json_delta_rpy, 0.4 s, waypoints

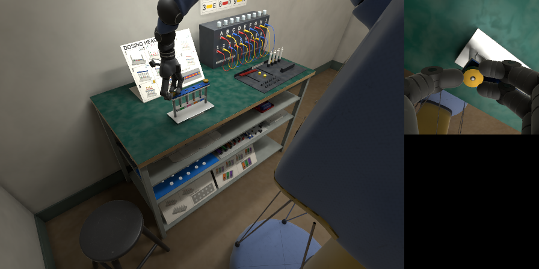R 728 96 940, 0 -1 -100, 46 -89 0, 17, tips 0 -22 158, 15 18 159, -15 18 160. Base. Camera 26 554 1474, 54 -49 -68, -67 -74 -1

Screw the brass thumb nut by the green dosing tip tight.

{"arm": {"position": {"x": 1.2, "y": 1.3, "z": -0.2}, "rotation": {"roll": -0.1, "pitch": -0.2, "yaw": -48.6}, "grip": 0.01, "thumb": {"thumb_x": 0.0, "thumb_y": 4.4, "thumb_z": -1.7}, "index": {"index_x": 0.0, "index_y": -3.7, "index_z": -0.9}, "middle": {"middle_x": 0.0, "middle_y": -3.8, "middle_z": -1.6}}, "base": {"forward": -0.1, "left": 0.1, "turn_left": 0.0}}
